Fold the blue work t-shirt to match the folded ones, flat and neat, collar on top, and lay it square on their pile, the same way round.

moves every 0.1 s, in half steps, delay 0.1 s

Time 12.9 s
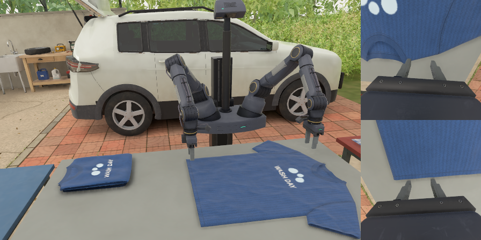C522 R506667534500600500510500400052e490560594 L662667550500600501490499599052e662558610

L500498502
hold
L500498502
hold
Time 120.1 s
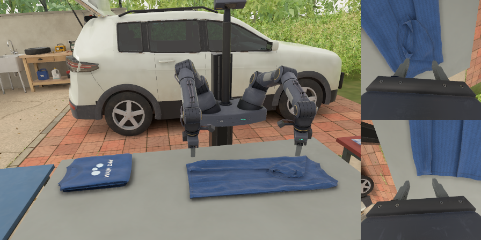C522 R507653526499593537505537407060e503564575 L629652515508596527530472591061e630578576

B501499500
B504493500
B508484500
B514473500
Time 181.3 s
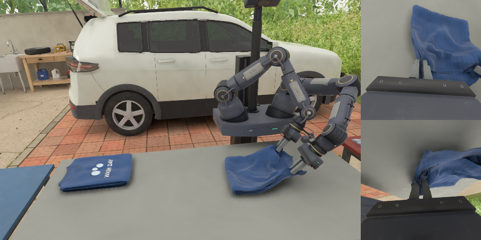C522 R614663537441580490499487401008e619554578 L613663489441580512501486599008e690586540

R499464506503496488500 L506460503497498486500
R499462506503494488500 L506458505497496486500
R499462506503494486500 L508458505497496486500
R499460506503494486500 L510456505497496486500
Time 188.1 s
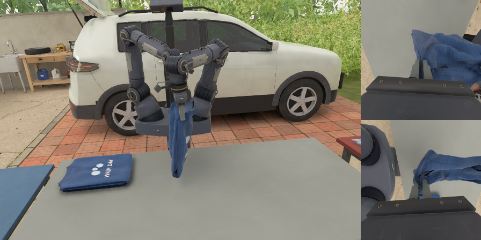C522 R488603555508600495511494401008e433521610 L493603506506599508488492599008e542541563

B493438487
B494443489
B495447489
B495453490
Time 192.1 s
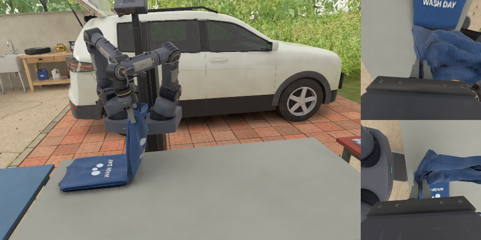C522 R437607564519598495511493401008e379522623 L443608515517598509488493599008e484542569

R479512497501498492500 L480510499501500492500
R471510497501498492500 L473510498501500492500
R463510498501498492500 L467510497501500492500
R461512496501498492500 L463512496500500490500
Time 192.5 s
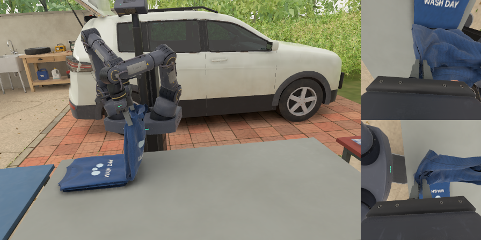C522 R432610563525597497512494401008e375522623 L438610514522597510487492599008e479544567

R459512497501498492500 L461512496500500490500
R459512497501498492500 L461512498501500492500
R463512498503500491500 L465512498501500492500
R467512499501500492500 L469512499501500492500
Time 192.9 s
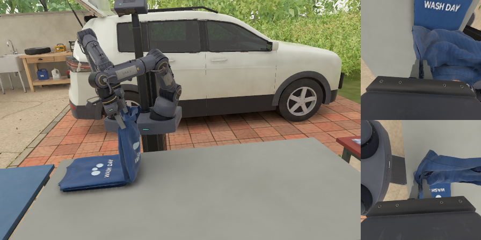C522 R424613562531595498513494401008e369522623 L430613513528595511487492599008e469549563

R469512499501500492500 L471514499501500492500
R471512499501498492500 L472512501501500492500
R471514499501498492500 L471514499501500492500
R471514499501500494500 L471514499501500492500
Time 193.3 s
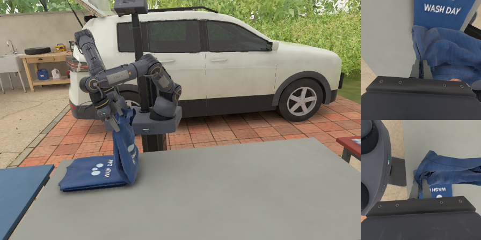C522 R418615561537593499513494401008e365523624 L424616512534593512486492599008e460554561

R476512500501500494500 L475512498
R480510501501500494500 L480508501499502496500
R486508500 L486506500499502496500
R490504502500500498500 L490506502499500496500
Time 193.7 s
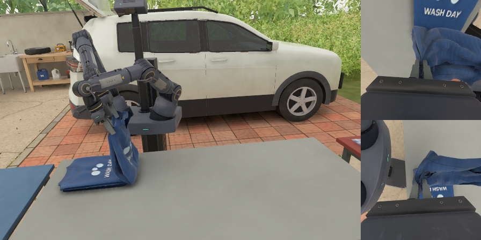C522 R412618561541591499513494401008e363524623 L419618512538592512487493599008e453559560

R496502501 L496502501
hold
hold
hold
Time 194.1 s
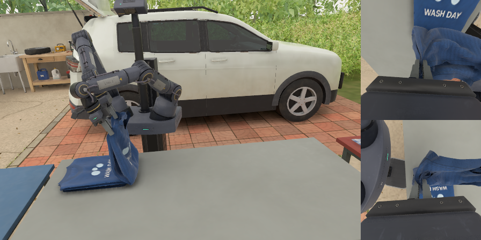C522 R411619560541591499513493401008e362524623 L418619512539591512486493599008e451561560

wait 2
R503498504 L504498501
R505498503
hold
L503500504
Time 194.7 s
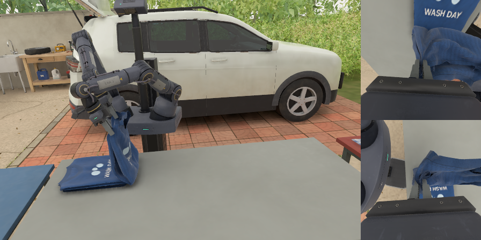C522 R412619560541591499513493401008e362524623 L418619511539591512486493599008e451561560

hold
R500498502
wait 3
R502498502 L502498502
R505498503 L504498501 B500499500
R507498503 L509498503 B501498499
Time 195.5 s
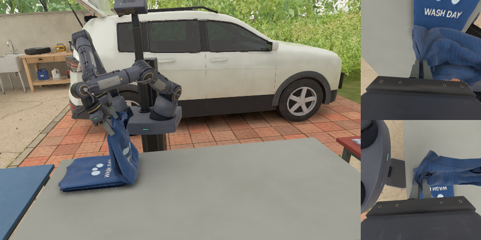C522 R412619560541591499513493401008e362524623 L418619512539591512486493599008e451561560

R509500503 L511498504 B501497499
R511500502500498500500 L511498504 B502496498
R515498504 L513498504 B502495498
R515498506 L517498503 B502494498
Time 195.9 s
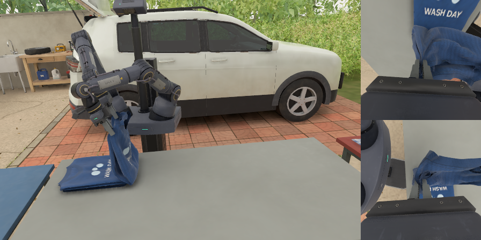C522 R412619560541591499513494401008e362524622 L418619512539591512487493599008e451559560

R517498505 L519498505500498500500 B502494498
R519498505 L521498507 B503493497
R523498504500498500500 L525498506 B503492497
R525500504 L527498503 B504491497
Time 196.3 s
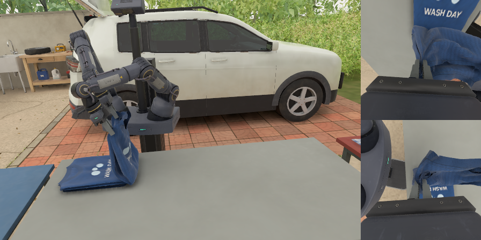C522 R412619560541591499512494401008e360524622 L419619512539591512486493599008e451557559

R525498506 L527498505500498500500 B504490497
R528498507 L530498507 B504489496
R530498507500498498500 L534498506 B504488496
R532498508 L534496508500498500500 B505488495
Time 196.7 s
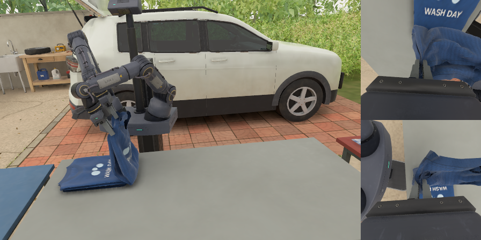C522 R412619560541591499512494401008e357524620 L419619511539591512486493599008e451554559

R532500506500498500500 L536498508 B505487495
R534500506500498500500 L538500507500498500500 B505487495
R534498508500498500500e523500492 L538498507500498500500 B505486495
R536498507500498500500 L540498508 B505486495
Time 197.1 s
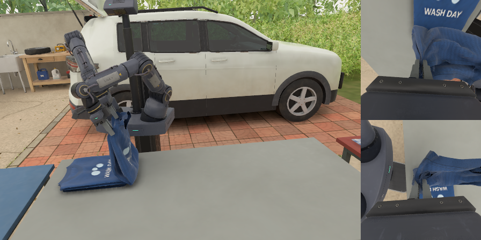C522 R412619560542591499513494401008e354524618 L418619512539591512487493599008e451551558

R538498507 L540498508500498500500 B506485495
R540498508500498500500 L542498508500498500500 B506485495
R539498508500496500500 L542498508500498500500e536490505 B506485494
R540498508 L545498509500498500500 B506484494
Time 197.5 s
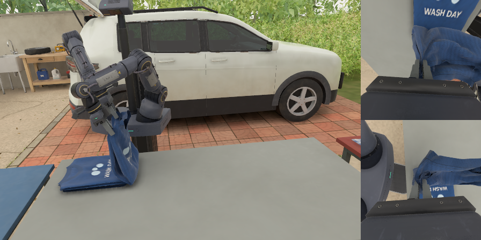C522 R412619560541591500513494401008e351524617 L419619511539591512487492599008e450547558

R541498508 L547496510500496500500 B506483494
R541498507500498498500 L545498508 B506483494
R541498509500496498500 L545498508500498500500 B507483494
R543500509 L545498508500498500500 B507483494
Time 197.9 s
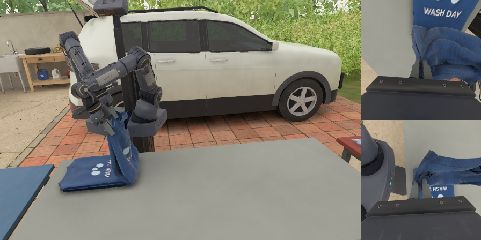C522 R412619561542591500513494401008e348524615 L418619512539591512487492599008e448545559

R543500508500498500500 L547498509 B506483494
R543498508 L547498509500498500500 B506484494
R544498510500498500500 L548498511500496500500 B507483494
R541498508500496500500 L546498509 B507483494
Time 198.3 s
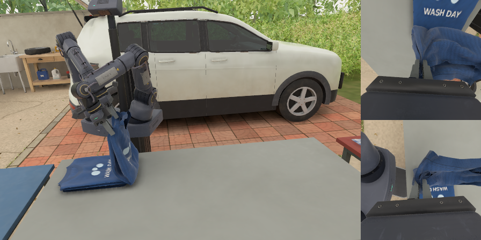C522 R412619561542591500512494401008e345525612 L419619512539591512487492599008e446542560

R541498508 L545498507500498498500 B506483493
R541498508 L546498509498498499500 B506483493
R540498510498498501500 L544498511 B506484494
R540498510 L546498508500498500500 B507484495
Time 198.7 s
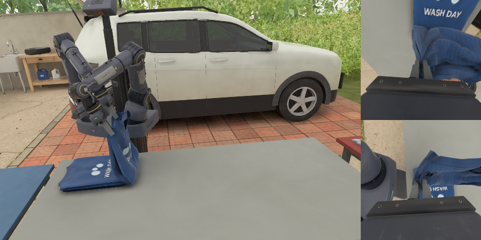C522 R412619561541591500512494401008e342526611 L418619512539591512487493599008e442539561

R539498508499496498500 L543498507 B506484494
R537500506e529504494 L541498507500496500500 B506484494
R538498508e531504498 L540496509 B506484494
R536498510500498500500e528506496 L538496510 B506485495
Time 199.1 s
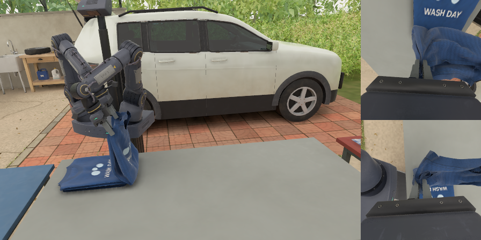C522 R412619561542591500513494401008e339526609 L418619512539591512486493599008e439537563

R535498506e523508493 L540498507500498500500 B505486495
R531498507500498500500 L536498508 B505487495
R531498507 L534498509500498500500 B505487495
R529498506500498500500 L531498507 B505488496
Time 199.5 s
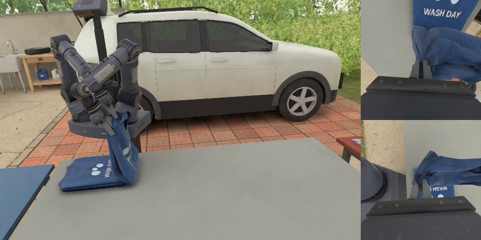C522 R412619561542591500512494401008e338527609 L418619512539591512487492599008e436536565

R529498506 L531498507499498498500 B505488496
R527498506500498500500 L530498508 B504489496
R523498507 L525496507500498500500 B504490496
R521498506497498499500 L523496507 B504491496
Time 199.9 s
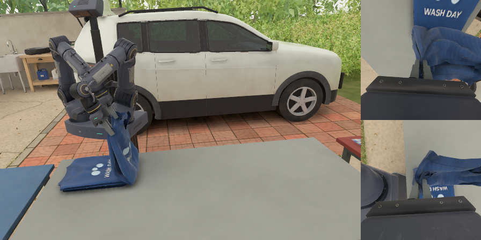C522 R412619560541591500512494401008e336529608 L418619512540591512487493599008e432535567

R521498506 L523498505500498500500 B503491497
R518498505500498500500 L520500504 B503492497
R517498507 L518498505 B503493498
R515498506 L516498505 B503494498
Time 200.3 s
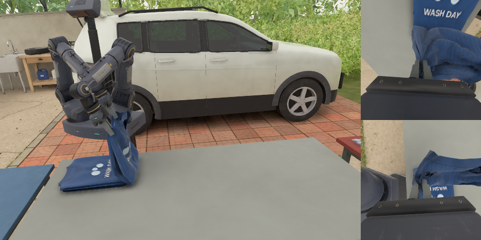C522 R411619561541591500513494401008e335530608 L418619512539591512487493599008e429534568

R511498503 L514498504 B502495498
R508498504 L508496506 B501496498
R506500504 L508496504 B501496499
R504498505 L506498504500498500500
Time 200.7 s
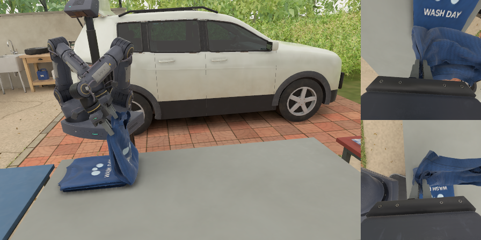C522 R411619560541591500512494401008e334530607 L418619512539591512487492599008e428534568

R501498504 B501498499
R501498502 L501498502
hold
hold
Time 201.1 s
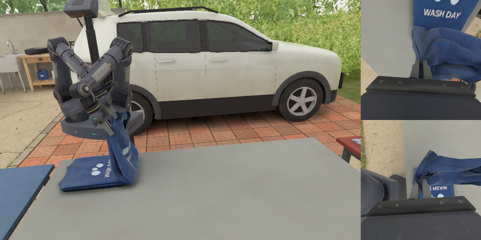C522 R411619560541591499512494401008e334530607 L418619512539591513486492599008e427534568

hold
hold
hold
hold
hold
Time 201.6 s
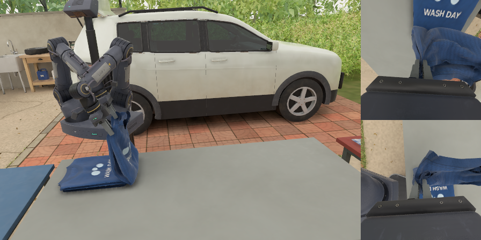C522 R411619560541591499512494401008e334530607 L418619512539591513486492599008e427534568

hold
R492502503499500498500 L492502503499500498500
R484508501501500496500 L484506501501500496500
R475514500502500493500 L475512500502500493500
R468518498501498491500 L468516498501500489500
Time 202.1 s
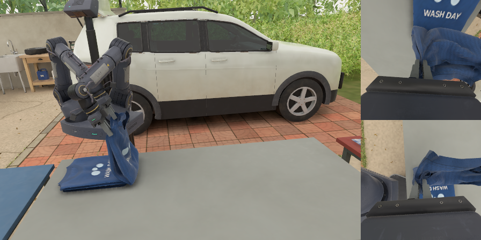C522 R409620560543590500512494401008e332530607 L416620511541590513486492599008e426534567

R460522499500498487500 L461522496500502487500
R453528499501498485500 L453528497500502487500
R451532498501498485500 L451532498501500485500
R453532497501498485500 L453532499501500485500
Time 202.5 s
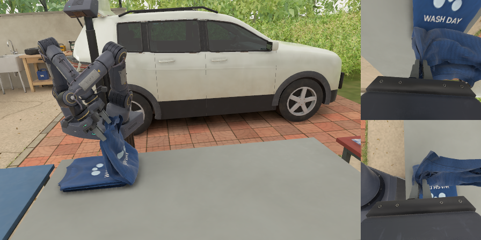C522 R401625559551586501513494401008e324531603 L407626510549586513486493599008e420537560

R453532499501498485500 L453532497501502485500
R455534498503498484500 L454532496501502485500
R456536500502498487500 L455534498501500485500
R457536498502500487500 L458536499502500487500
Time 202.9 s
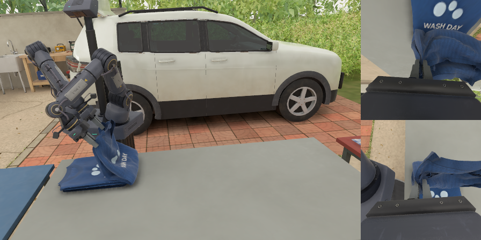C522 R392633558560580503513494401008e311534595 L398633509558580514486493599008e410543552

R458536499502500487500 L460536499500502487500
R457538498502500487500 L457540498500502487500
R459540497502498487500 L459540497502500487500
R459542497502498487500 L459540497503500489500
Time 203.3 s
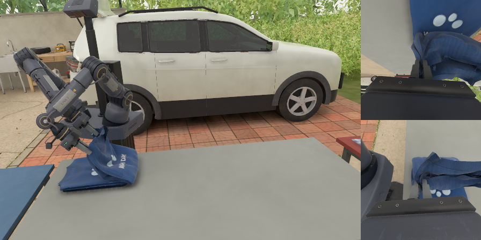C522 R383641557567574504513494401008e299541588 L389641508566574514486493599008e399551545

R460542499502498487500 L461542498501502489500
R462542500503500489500e443554475 L461542498500502487500
R468538500501500489500e453550478 L468538498501502489500
R474534498501500491500 L474532498501500491500
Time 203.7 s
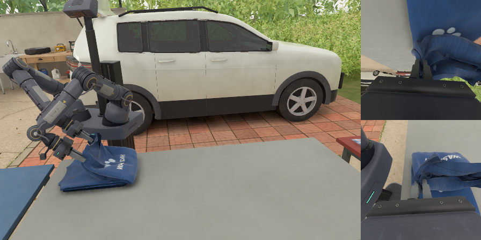C522 R375649557574568505513494401008e286552581 L381650507572568515486493599008e388561540

R481524500500500494500 L481524500500500494500
R485518501501500496500 L486518503501500496500
L494508502
hold
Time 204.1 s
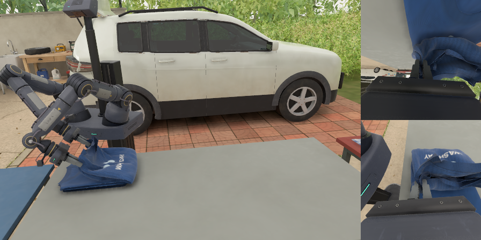C522 R371654556577564506513494401008e279560579 L378655507575565515486493599008e381568538

R501500502
L501498502
hold
R501498502
L499498503
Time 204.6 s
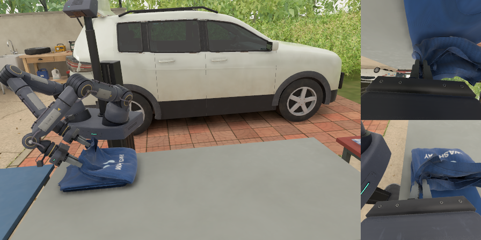C522 R371654556577564506513494401008e278560578 L378655507575565515486493599008e381568538

hold
L499498503
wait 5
L501498502499500498500
hold
hold
hold
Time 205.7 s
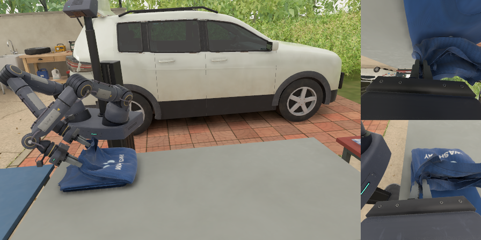C522 R371654556577564506513494401008e278560578 L377655507575564515486493599008e381569538

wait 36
R496502501 L496502501
R492508501499498498500 L492506501499500498500
R487512500 L485512501501500496500
R483516499501500496500 L483516499501500496500
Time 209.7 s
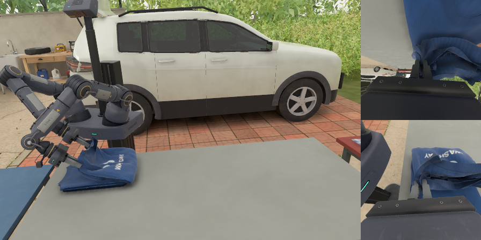C522 R370656556577564506513493401008e278561578 L376656507576564515486494599008e380570538

R477520499 L478520499501502496500
R474526498501500496500 L477524499500502494500
R472528499501500496500 L472526499501500491500
R472528499501500496500 L472526499501500491500
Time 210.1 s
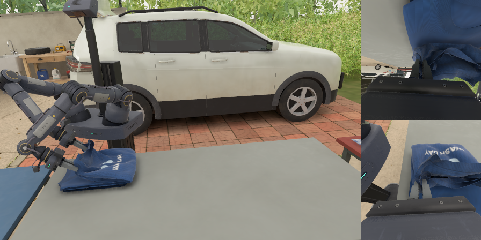C522 R365660555579561506513494401008e273566578 L372661506579560515486494599008e374576538

R472526499501500496500 L472526499502502493500
R472526499501500496500 L475526500500502494500
R477522499501498496500 L478522499500500494500
R481518500 L480518498500500494500
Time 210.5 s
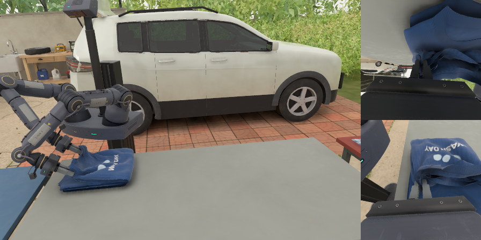C522 R359666555581558507513494401008e267573578 L366666506582556515486493599008e367586538

R487514500499500498500 L485514499
R492510501 L490510501
L496504501500500500500
R498500501500500500500
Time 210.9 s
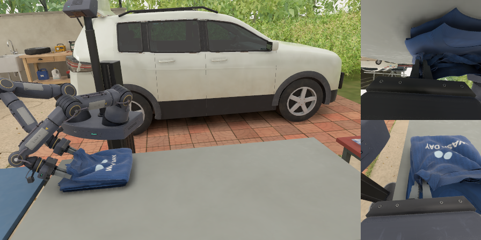C522 R357669555582557507513493401008e264577578 L363669505583554515486493599008e363593539

hold
hold
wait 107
R499504503 L498502501
R495508504 L497506499499500503500
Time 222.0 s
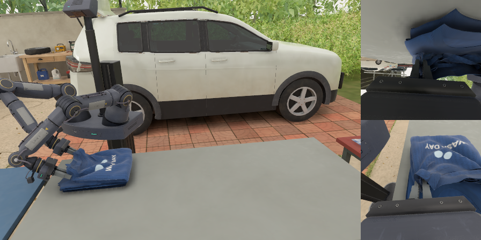C522 R357669554582557507513494401008e264577578 L363669505583553515486493599008e363593539

R493510504 L495510497499500504500
R495508504 L497510497500500506500
R495508504 L495510497500500506500
R495508504 L497508497497500505500
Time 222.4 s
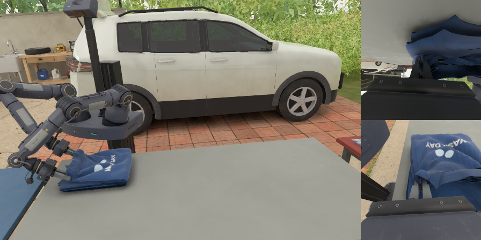C522 R356671555582557507513493401008e263579578 L362671505582555515486493599008e363595539

L498504501
hold
R501500502
hold
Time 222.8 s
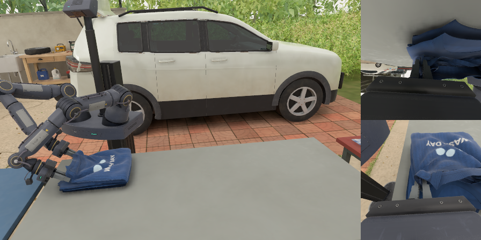C522 R355672555582557507513494401008e262580578 L361672504581557515486494599008e363595539

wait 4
L503498501
hold
hold
hold
R501498502500500500506 L500500500501500502506
R499500504 L501500497
R501500508500500500516 L503500497500500500516
R500500513 L502500493
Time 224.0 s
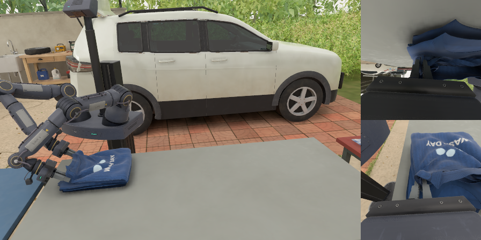C522 R355672555582557507513494401008e262580579 L361672504580558515486493599008e363595539

R500498513500500500516 L501500491500500500520
R500498513 L503498491
R500500513 L506498492
hold
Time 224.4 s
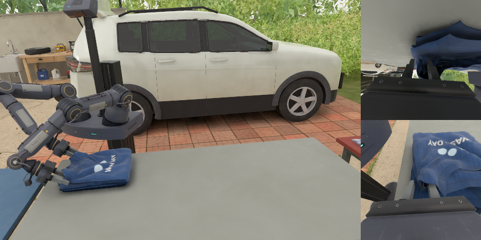C522 R354672557582557507513494401034e261580579 L362672502580557515486493599034e363597539

L501498497
R497496503 L497496497499500503500
R492492507499500503503 L492492494497500505503
R484488510499500504500 L487488492499500509500
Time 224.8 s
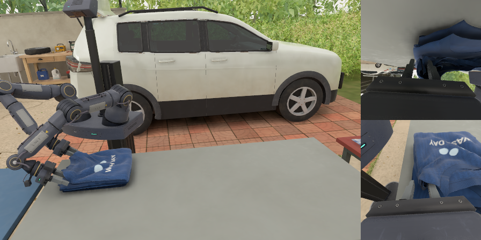C522 R354672558582557507513494401034e260580580 L362672501580558515486493599034e363598539

R480486511499500504500 L484486491499500511500
R476484510499500504500e501468515 L479484488498498513500
R473482509499500504500 L477482487497498516500
R473480507500500506500 L473480490497500516500
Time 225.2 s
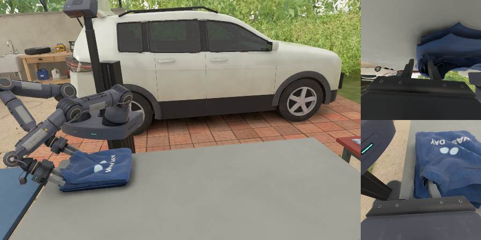C522 R350669560580559506513493401037e260575583 L358670498576563515486493599037e363596539

R470478504498500507500 L472478492497500516500
R469476502498500507500 L470476493498498518500
R469478502500500506500 L472476492498498518500
R473480501500500506500 L473480494499500517500
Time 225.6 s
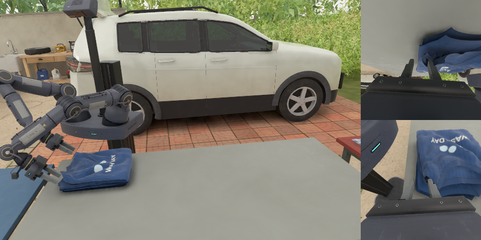C522 R343665561578563506513493401037e260567588 L352665496568572514486494599037e364593539

R475480500500500506500 L473480496499500515500
R478482499499500504500 L478482497498498513500
R483488499499500503500 L485488499497498509500
R491494499 L492494501
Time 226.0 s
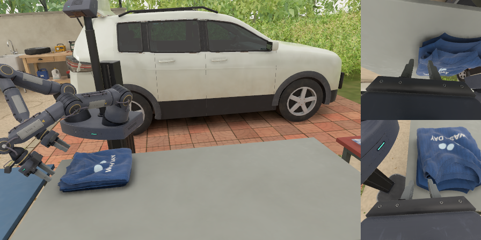C522 R338661561575566506513494401037e260561592 L346662494559579514486493599037e364590539

L499496503501500502500
R503498501
hold
hold
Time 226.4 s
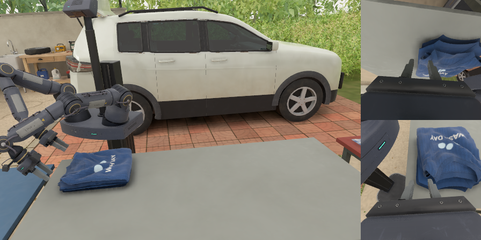C522 R337660560575566505513493401037e260560593 L345661494557581514486493599037e364589539

hold
hold
L505500503
hold
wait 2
